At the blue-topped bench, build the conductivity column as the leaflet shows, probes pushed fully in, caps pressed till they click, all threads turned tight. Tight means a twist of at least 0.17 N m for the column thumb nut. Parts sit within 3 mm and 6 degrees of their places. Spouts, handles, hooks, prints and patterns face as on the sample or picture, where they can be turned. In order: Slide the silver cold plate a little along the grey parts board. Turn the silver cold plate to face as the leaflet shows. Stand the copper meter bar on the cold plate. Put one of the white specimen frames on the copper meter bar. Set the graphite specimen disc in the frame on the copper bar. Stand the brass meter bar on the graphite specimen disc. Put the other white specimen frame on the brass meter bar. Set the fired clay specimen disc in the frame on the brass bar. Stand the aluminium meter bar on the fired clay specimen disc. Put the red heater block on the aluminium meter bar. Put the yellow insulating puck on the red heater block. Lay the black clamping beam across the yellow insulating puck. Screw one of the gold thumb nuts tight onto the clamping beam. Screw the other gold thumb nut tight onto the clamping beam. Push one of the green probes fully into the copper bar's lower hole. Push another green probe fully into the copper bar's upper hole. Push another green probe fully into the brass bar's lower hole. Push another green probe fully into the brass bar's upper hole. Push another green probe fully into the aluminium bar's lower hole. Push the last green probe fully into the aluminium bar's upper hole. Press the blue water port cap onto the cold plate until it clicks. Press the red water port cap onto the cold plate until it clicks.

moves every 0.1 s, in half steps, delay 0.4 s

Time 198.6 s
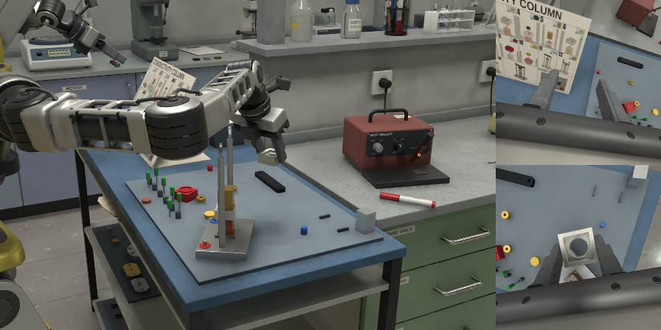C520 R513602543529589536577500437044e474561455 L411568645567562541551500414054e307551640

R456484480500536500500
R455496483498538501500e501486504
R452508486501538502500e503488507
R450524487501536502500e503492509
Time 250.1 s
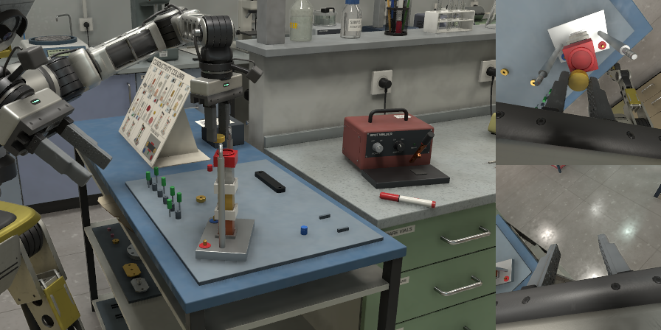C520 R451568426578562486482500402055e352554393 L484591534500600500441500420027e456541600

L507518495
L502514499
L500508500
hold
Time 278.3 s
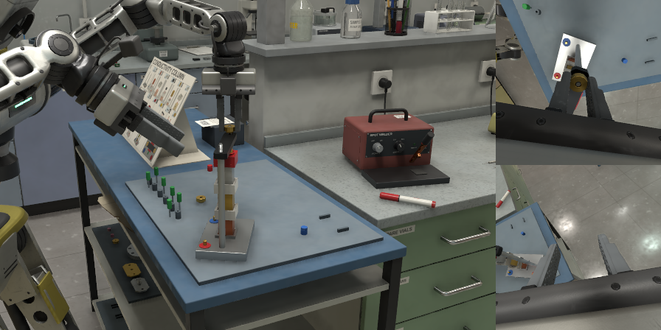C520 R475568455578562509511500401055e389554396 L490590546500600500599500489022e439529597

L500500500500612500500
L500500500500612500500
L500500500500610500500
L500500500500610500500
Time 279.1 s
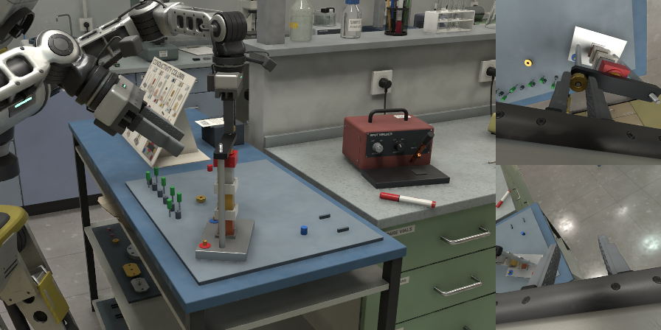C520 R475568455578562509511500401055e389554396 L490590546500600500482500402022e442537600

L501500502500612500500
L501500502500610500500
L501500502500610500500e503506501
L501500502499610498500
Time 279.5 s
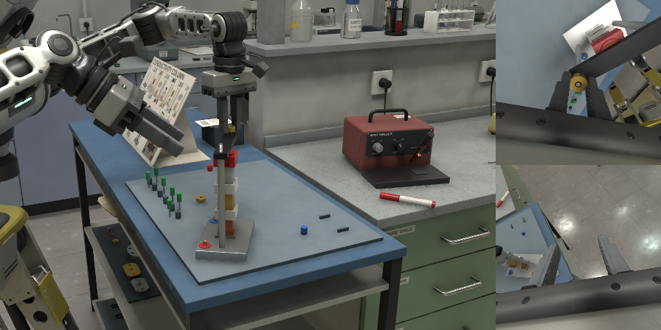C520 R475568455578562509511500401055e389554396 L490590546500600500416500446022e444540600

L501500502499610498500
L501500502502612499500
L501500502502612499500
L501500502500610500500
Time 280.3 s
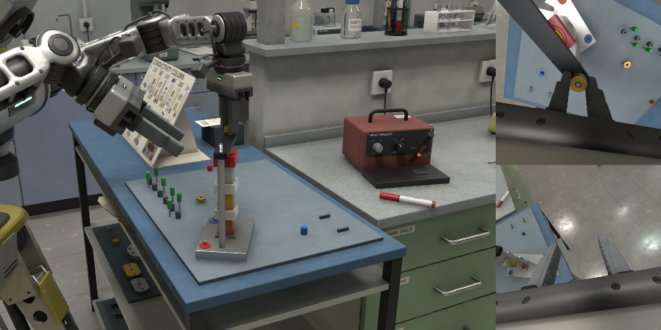C520 R475568455578562509511500401055e389554396 L490590546500600500452500588022e445546601

L501498502499566498500
hold
hold
hold
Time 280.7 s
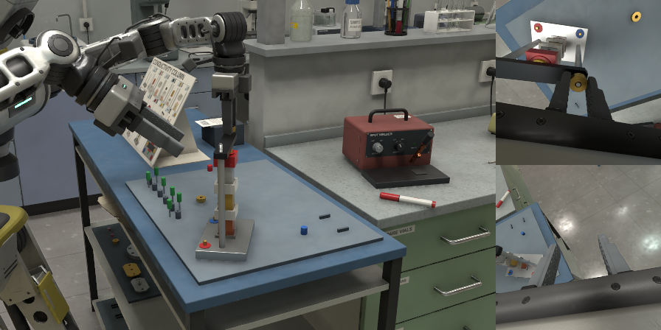C520 R475568455578562509511500401055e389554396 L490590546499600500531500595022e446548601

L500498500500500500510
hold
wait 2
L500500500
hold
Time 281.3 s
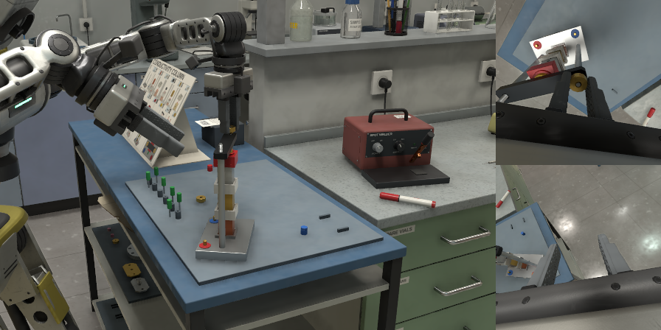C520 R475568455578562509511500401055e389554396 L490590546500600500558500582022e446548602

L500502500500474500500
L500500500500432500500
L500500500500402500500
L500500500500390500500e497484497
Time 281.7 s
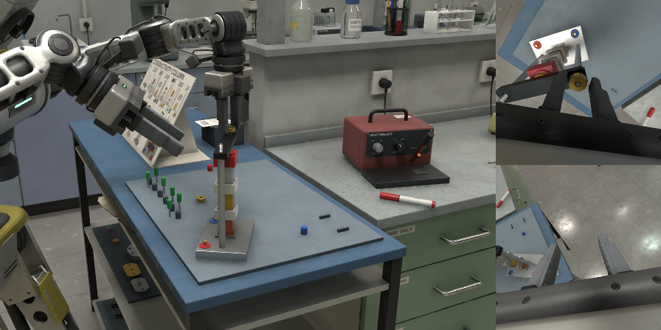C520 R475568455578562509511500401055e389554396 L490590546500600500557500582032e446548602

L500500500500388500500
L500498500500390500500
L500500500500390500500
L500500500500390500500
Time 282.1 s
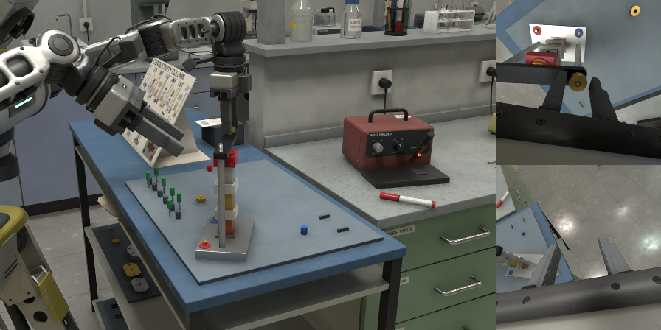C520 R475568455578562509511500401055e389554396 L490590546500600500518500598032e446548602

L499500498500390500500
L499500498500390500500e495484498
L500500500500388500500
L500498500499388498500
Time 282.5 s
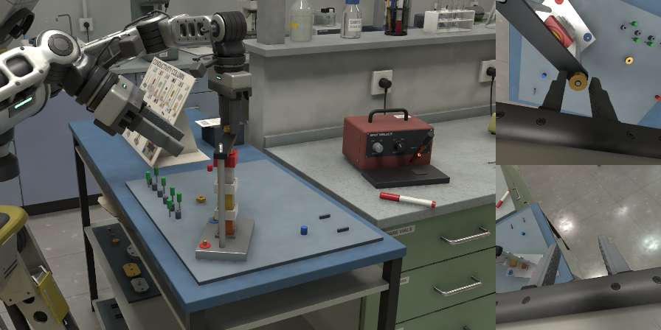C520 R475568455578562509511500401055e389554396 L490590546500600500441500580032e445545601

L500500500499390498500
L500500500498390501500
L500500500498390501500e495484498
L500500500500390500500
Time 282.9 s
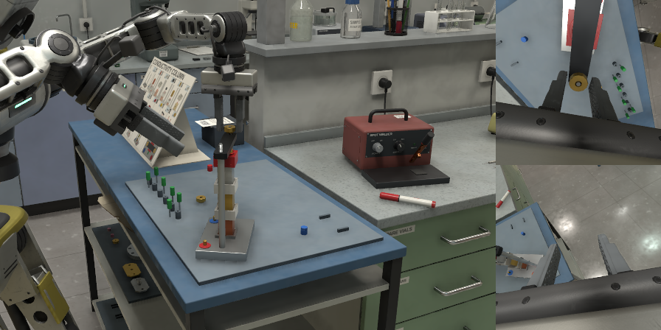C520 R475568455578562509511500401055e389554396 L490590546500600501401500511032e444542601

L500500500500390500500
L500500500500388500500
L501500502500388500500
L500500500500390500500e492480495
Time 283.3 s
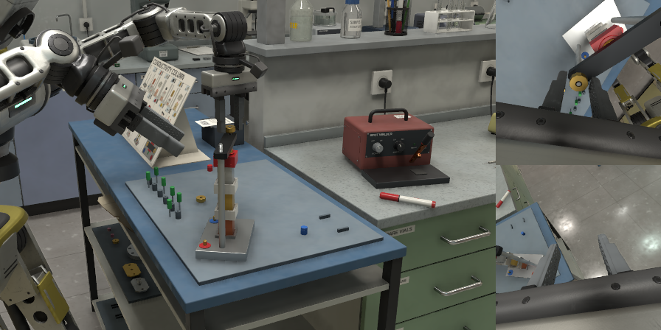C520 R475568455578562509511500401055e389554396 L490590546500600500424499435032e443540601

L500500500500390500500
L500498500500390500500
L500500500500390500500
L500500500500390500500
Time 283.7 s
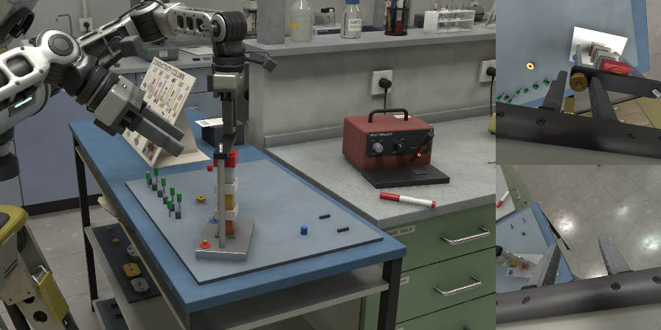C520 R475568455578562509511500401055e389554396 L490590546500600500495500400032e442537600

L500500500500390500500e489478489
L500500500500388500500
L500500500500388500500
L500500500500390500500
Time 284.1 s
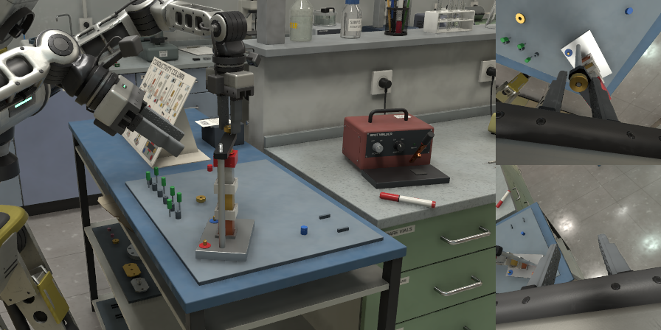C520 R475568455578562509511500401055e389554396 L490590546500600500570500428032e441533599

L500500500500414500500
L500502500500458500500
hold
L500500500500500500500
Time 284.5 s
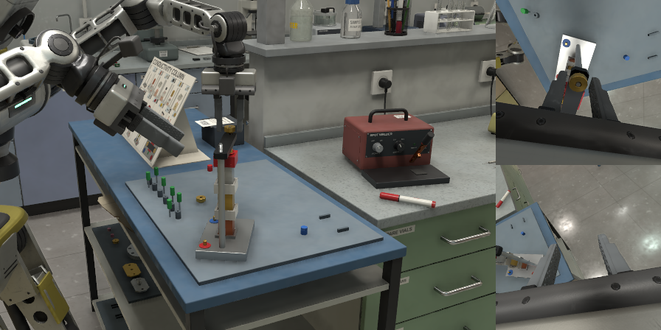C520 R475568455578562509511500401055e389554396 L490590546500600500600500502032e439529596

L500500500500500500486
hold
hold
hold
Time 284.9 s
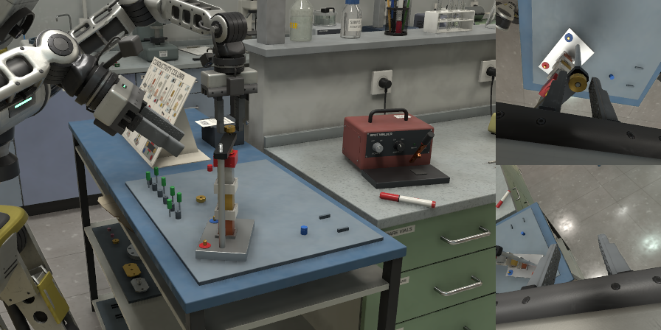C520 R475568455578562509511500401055e389554396 L490590546500600500592500540032e438527595

L502500499500500500493
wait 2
L500500500500546500504
L500500500500592500500
L500500500500610500500
L500500500500610500500
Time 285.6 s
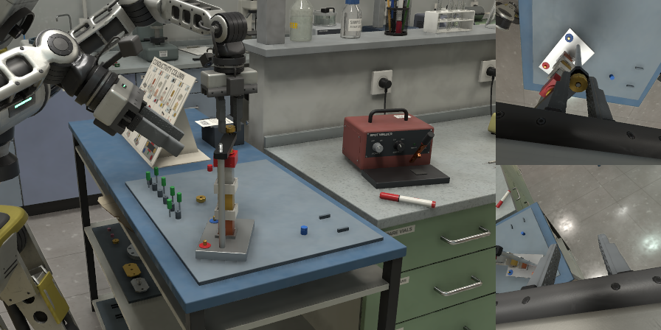C520 R475568455578562509511500401055e389554396 L490590546500600500591500540023e438527595

L500500500500610500500e507514508
L500500500500610500500
L500500500500612500500
L500500500500612500500
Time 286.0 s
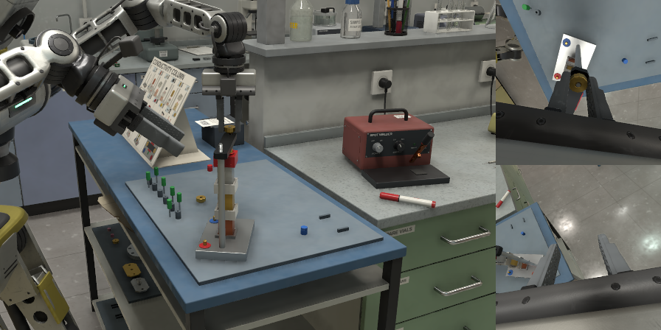C520 R475568455578562509511500401055e389554396 L490590546500600500599500488024e439530597

L500500500500610500500
L500500500500610500500
L500500500500610500500
L500500500500612500500e503510503
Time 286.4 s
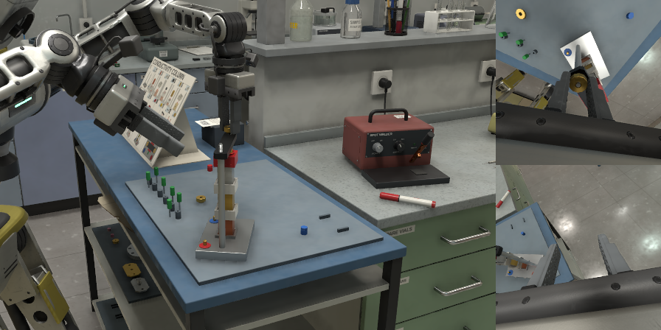C520 R475568455578562509511500401055e389554396 L490590546500600500559500419024e441534599

L498500501500612500500
L499500503500610500500
L499498503500610500500
L501498502502612499500
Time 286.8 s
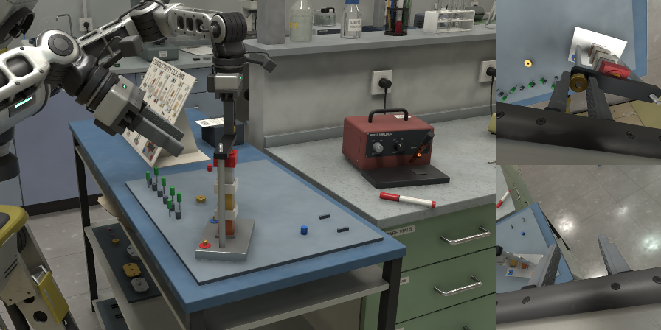C520 R475568455578562509511500401055e389554396 L490590546500600500482500402024e443538600

L501498502502612499500
L500500500500610500504
L500500500500610500500e504506499
L500500500500610500500
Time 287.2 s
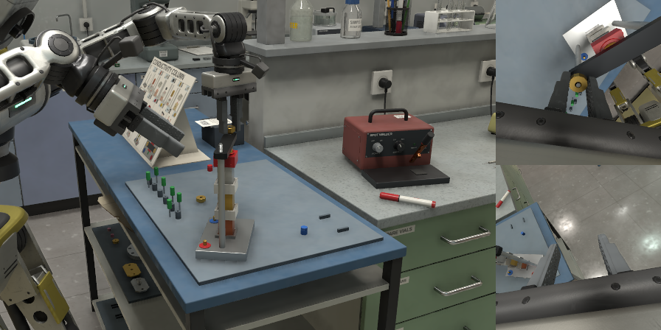C520 R475568455578562509511500401055e389554396 L490590546500600499416500446024e444541601

L500500500500612500500
L500500500500612500500
L500500500502610499500
L500500500502610499500
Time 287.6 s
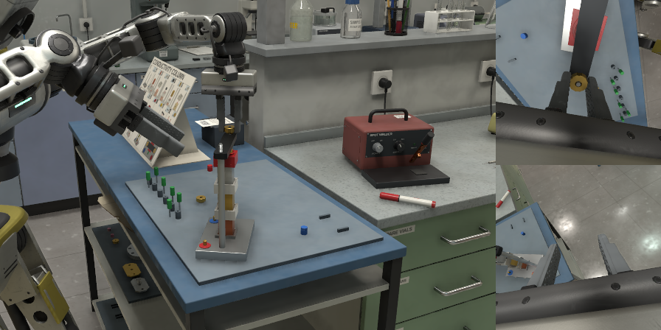C520 R475568455578562509511500401055e389554396 L490590546500600500403500525022e445543601

L500498500500612500500e502504499
L500498500500612500500
L500498500500610500500
L500498500500604500500
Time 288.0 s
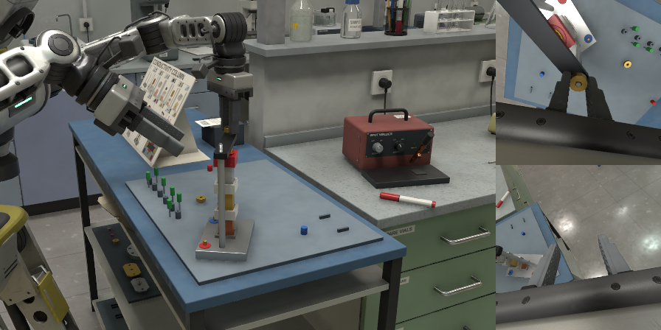C520 R475568455578562509511500401055e389554396 L490590546500600500452500588022e445546601

L501498502500566500500
L501498502500524500500
hold
hold
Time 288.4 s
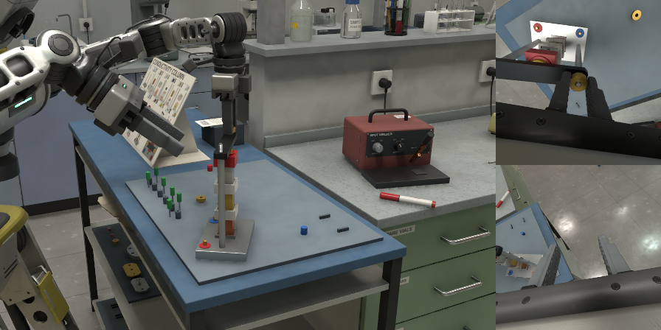C520 R475568455578562509511500401055e389554396 L490590546500600500532500595022e446548601

L501498502500500500510
hold
hold
hold
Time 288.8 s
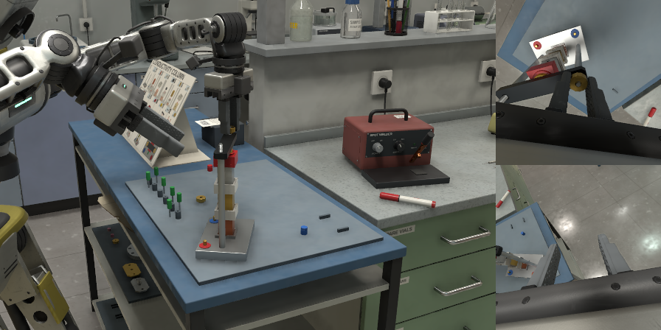C520 R475568455578562509511500401055e389554396 L490590546500600500558500581022e446549601

L499502498500492500500
L499502498500454500500
L500500500500412500500
L500500500500392500500e496486500
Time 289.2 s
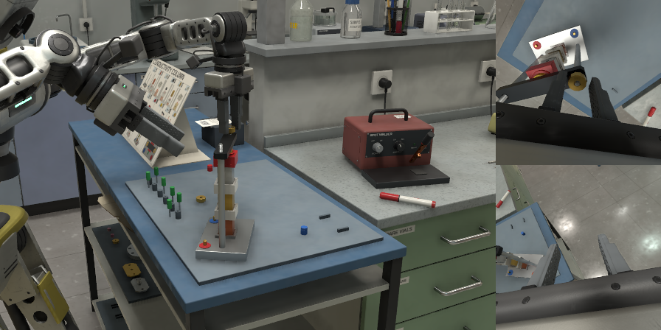C520 R475568455578562509511500401055e389554396 L490590546500600500558500581032e446549601

L500500500500390500500
L500500500500390500500
L500500500500390500500
L500500500500390500500
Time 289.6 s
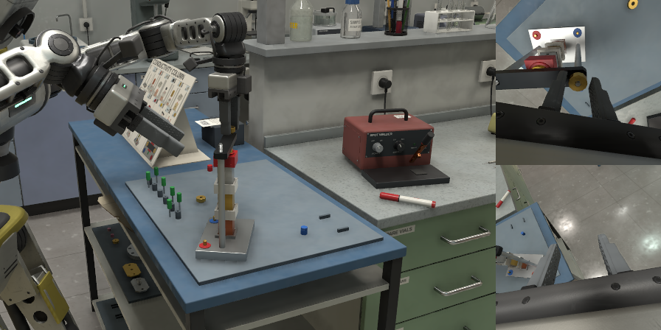C520 R475568455578562509511500401055e389554396 L490590546500600500529500596032e446548601

L500498500500388500500e494484500
L498500501500388500500
L500500500500390500500
L500500500500390500500
